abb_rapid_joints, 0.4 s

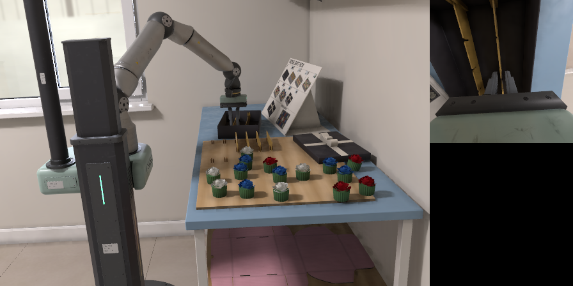R joints 27 48 -28 88 26 51 -55, 450 -417 32, 0 -1 -100, 15 99 -1, 16. Torso joints 472. Camera -1297 -344 475, 96 1 -29, -1 -100 -6
MoveAbsJ [26.7,47.5,-27.9,87.9,25.8,50.9,-54.7], vmax, fine, tool0;
g_MoveTo 16.0;
Set_torso [472.5];

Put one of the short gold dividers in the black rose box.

MoveAbsJ [26.3,45.3,-28.7,87.9,24.6,53.1,-54.1], vmax, fine, tool0;
